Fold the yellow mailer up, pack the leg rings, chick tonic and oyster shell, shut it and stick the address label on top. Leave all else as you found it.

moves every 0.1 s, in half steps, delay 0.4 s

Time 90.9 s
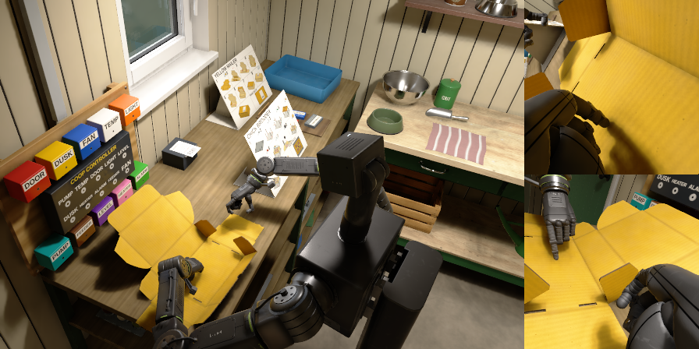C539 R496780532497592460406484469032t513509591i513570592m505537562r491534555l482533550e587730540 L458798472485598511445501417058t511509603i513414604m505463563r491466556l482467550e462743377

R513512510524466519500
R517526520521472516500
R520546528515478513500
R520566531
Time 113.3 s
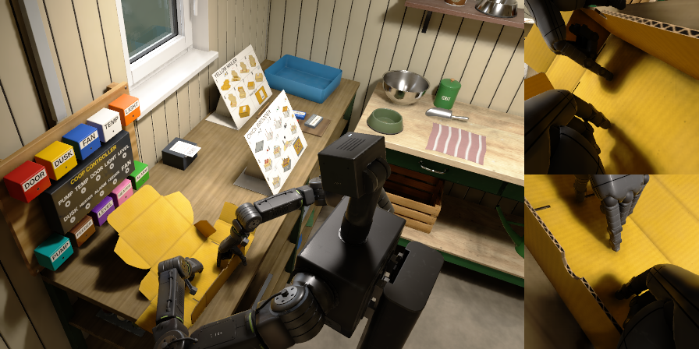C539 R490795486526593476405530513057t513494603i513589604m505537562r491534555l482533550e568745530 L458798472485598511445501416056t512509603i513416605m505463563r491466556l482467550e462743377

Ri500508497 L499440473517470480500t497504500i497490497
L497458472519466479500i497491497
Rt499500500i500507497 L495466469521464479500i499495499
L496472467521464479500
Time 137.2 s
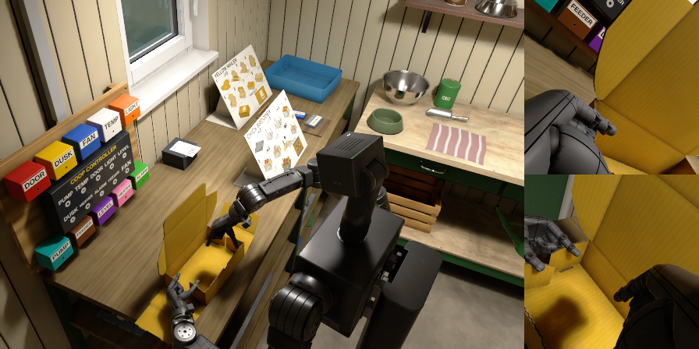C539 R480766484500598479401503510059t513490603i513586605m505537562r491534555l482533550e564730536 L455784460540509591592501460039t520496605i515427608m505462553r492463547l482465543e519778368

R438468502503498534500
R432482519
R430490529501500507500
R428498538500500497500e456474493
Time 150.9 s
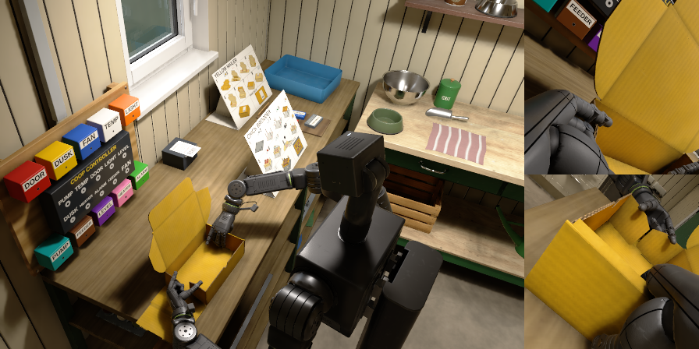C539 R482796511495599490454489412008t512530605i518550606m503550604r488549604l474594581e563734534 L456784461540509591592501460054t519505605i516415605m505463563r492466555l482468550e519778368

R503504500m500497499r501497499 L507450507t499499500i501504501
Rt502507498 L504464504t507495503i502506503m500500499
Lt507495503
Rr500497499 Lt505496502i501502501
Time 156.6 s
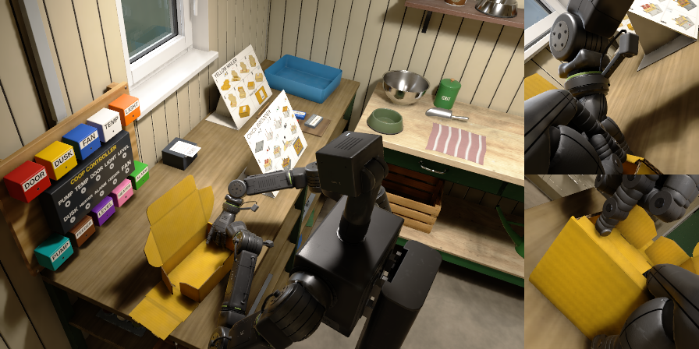C539 R483796512495599489453488412007t513530605i518550606m503549603r487547603l474594581e563734535 L495778502490594532526533409000t518463568i514460605m505464562r492466556l481468551e492769397

Rr501498499 Li501503499
Rt504507499 Li501504499
Rr501498499 Li501505498
hold
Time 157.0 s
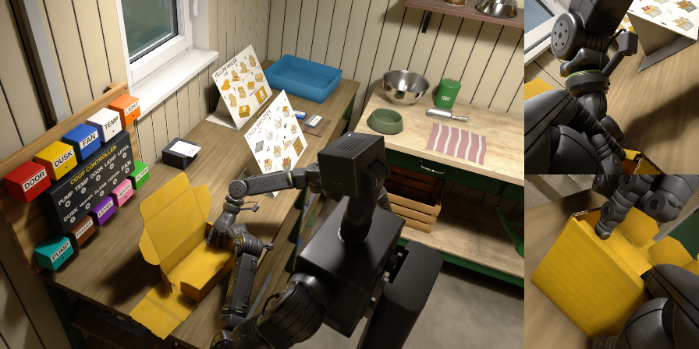C539 R483796512495599490453488412006t512530605i518549605m503548603r487546602l474594581e563734534 L495779501490594534526535410000t518463568i514458605m505464562r492466556l481468551e492770395

Li501506498
Rt500497500i500502500m500502500r500502500 Li501507498
Rt501494501i499502500
Rt503491501m501502500
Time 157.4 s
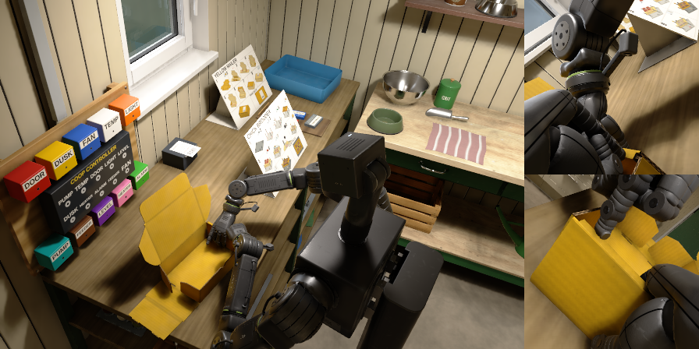C539 R483796512495599490453488412006t513529605i518548605m503548603r488546602l474594581e563734534 L495779501490594534526535410000t518463568i514457605m505464562r492466556l481468551e492770395

Rt504491501i499502500m501502500r500503500 Li501507498
Rt501494500i500503500m500502500
Rt498496499m500503501r500503501
Rt497497499i500504500m500504501r500504501
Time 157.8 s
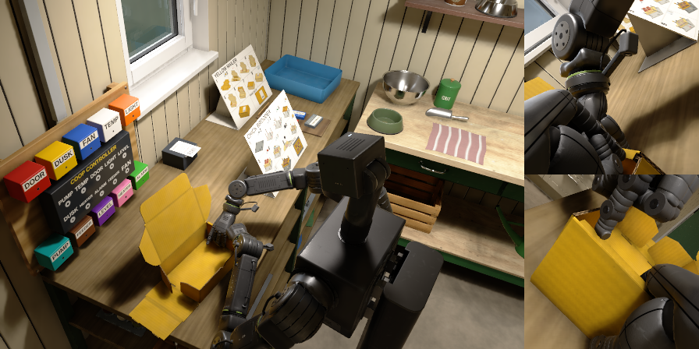C539 R483796511495599489454488412010t514527605i518550605m503549603r488547602l474594581e563734534 L495780501490594534526535410000t518463568i514458605m505464562r492466556l481468551e492770395

Rt498496499i500504501m500504501 Li501508497
Rt499495500i500504501m500504501r501503500
Rt499495500i500504501m500504501r501503500
Rt499495499i500503500m500504501r501503500
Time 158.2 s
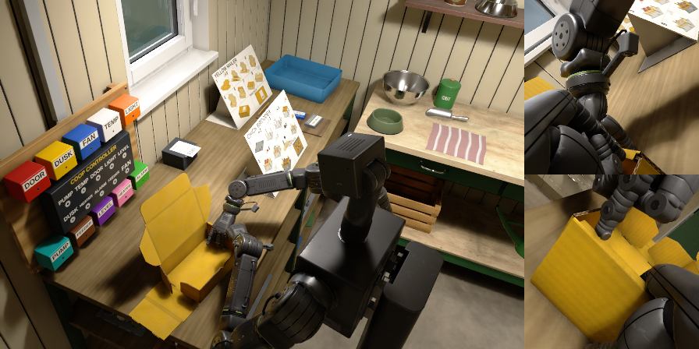C539 R483796511495599489454488412021t516518606i517553605m504551603r488550602l474594581e563734534 L495779501490594534526535410000t518463568i514458605m505464562r492466556l481468551e492770395

Rt499496499i500503500m500504501r501504501 Li502509497
Rt499497499i500503500m500504501r501504501
Ri500504500m500503501r501504500 Li502510496
Ri500504500m500503500r501503500
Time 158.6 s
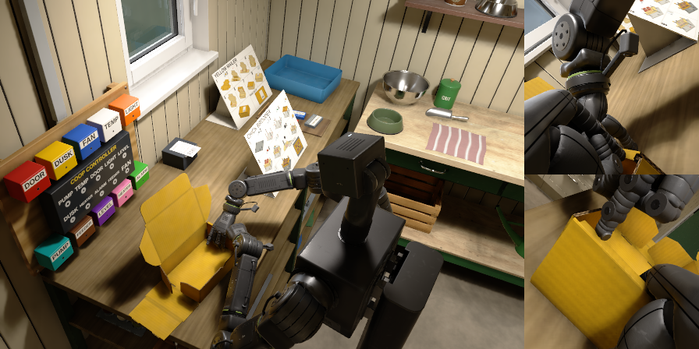C539 R483796511495599489454488412031t514514605i517557606m504556605r489554603l474594581e563734534 L495779501490594534526535410000t518463568i514458605m505464562r492466556l481468551e492770395

Ri500504500m500503500r501503500
Ri500504500r500504500
R500502503i500504500m500503500 Li501510496
Ri500504500m500503500r500503500 Li501511496
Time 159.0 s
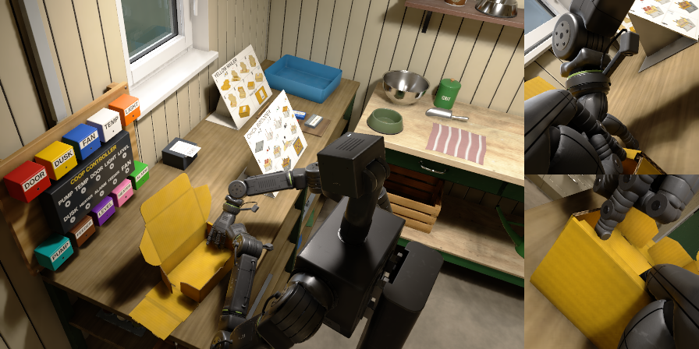C539 R483797511495599489454488412039t513509604i517561606m504561606r490559604l474594581e563734534 L495779501490594534526535410000t518463568i515458605m505464562r492466556l481468551e492770395

R501502504i500504500m500503500r500503500
Ri500504500m500503500r500504500
Ri500503500m500503500 Li502509496
R499500501i500503499m500503500r500503500
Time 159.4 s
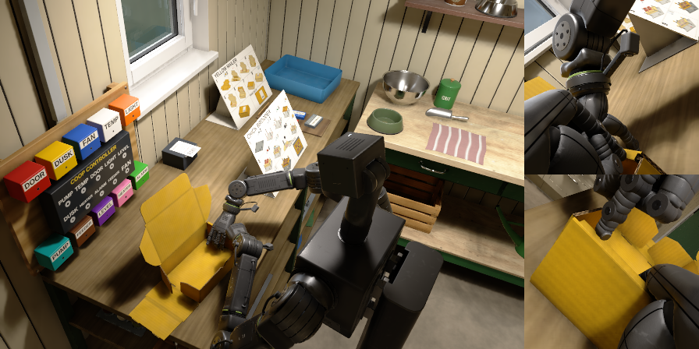C539 R483796511495599489454488412043t513509604i517566606m504564606r490563603l474594581e563734534 L495779501490593534526535410000t518463568i514458605m505464562r492466556l481468551e492770395

Rm500503500r500503500
Ri500503499m500503500r500503500 Li502511495
Ri500504500m500503500r500503500 L501540499i501510496
Rm500503500r500503500 L501546499i500512495
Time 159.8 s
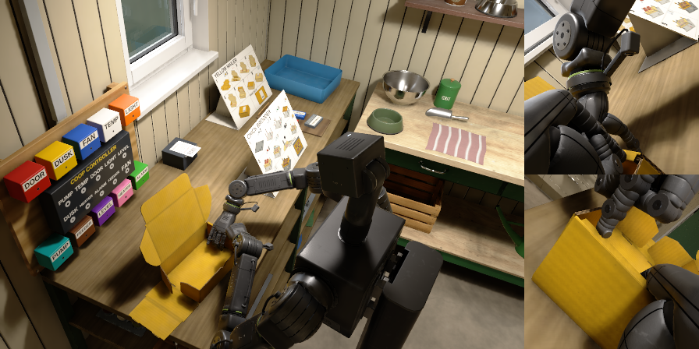C539 R483797512495599489454488412048t512509604i517571606m504568606r490567603l474594581e563734535 L495779501490594534526535410000t518463568i514459605m505464562r492466556l481468551e492770395

Rm500503500 L501550496i499513494
Rm500503500r500503499 Li502512495
Rm500503499 Li502513495
Rr499503499 Li497516494
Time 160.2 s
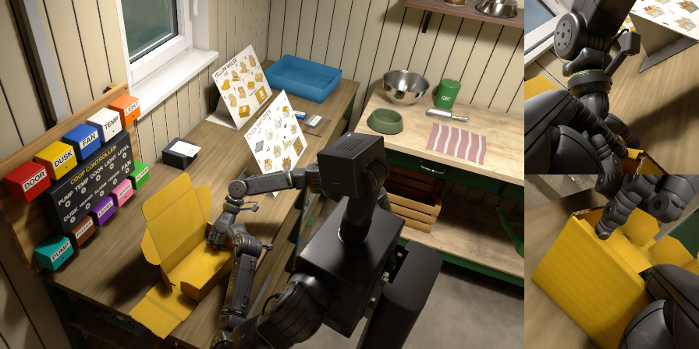C539 R483797512495599489454488412051t512509604i517574605m504571606r490570603l474594581e563734534 L495779501490593534526536410000t518463568i517457606m505464562r492466556l481468551e492770395

Rr499503500 Li495520493
L493544499i498520493
Rr500502500 Li502520492
hold
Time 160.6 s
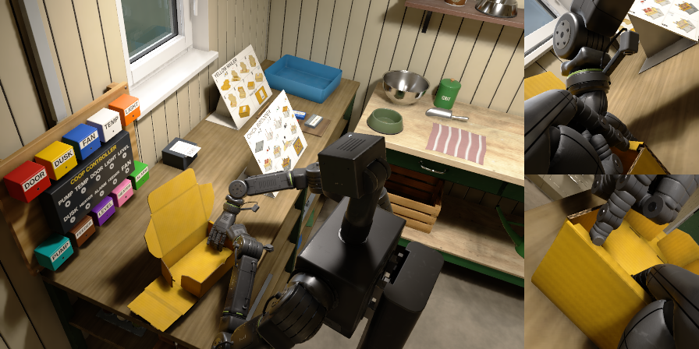C539 R483796512495599489454488412054t512509604i517576606m504575606r490573603l474594581e563734534 L495780501491593535526537411000t518463568i522450607m505464562r492466556l481468551e493770394

R499502501 Li500521491
R497494503 L494536500i506520491
R497478503 L494512506
R499450504 L494486500i507520490
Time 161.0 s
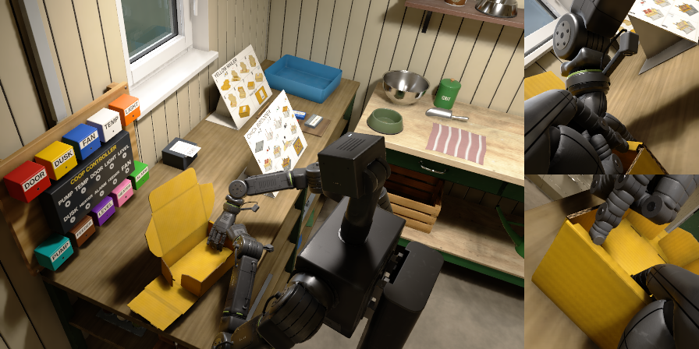C539 R483796512495599489454488412055t512509604i517576606m504576605r489576603l474594581e563734534 L496780501491593536526537411000t518463568i518453607m505464562r492466556l481468551e493770394

R500418503 L490460482i507519491
R503400503e514452523 L489442460i506514492
R506402497e511452520 L490436453i499498502
R506428497 L492454460i499494503
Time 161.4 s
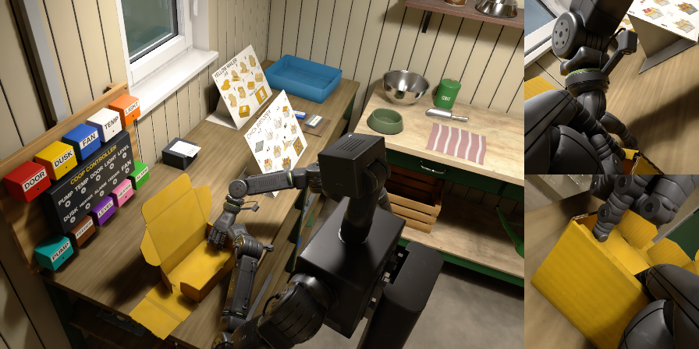C539 R483795512495599489454488412055t512509604i517576606m504576605r489577602l474594581e563734535 L495780501490593535526536410000t518463568i514459605m505464562r492466556l481468551e493770395

R503460497 L496476479i499494503
Li499497501
L499498499i499497501
hold
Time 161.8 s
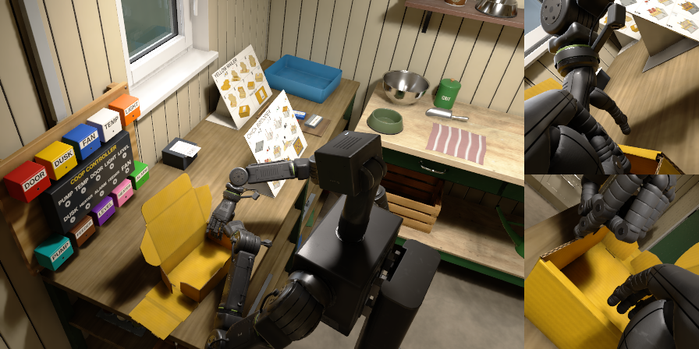C539 R483781513495599489453488412055t512509604i517576606m504576605r489577602l474594581e566727539 L493772497491594532527533409000t518464568i517471600m505464562r492466556l481468551e489769394

hold
hold
hold
R501500496
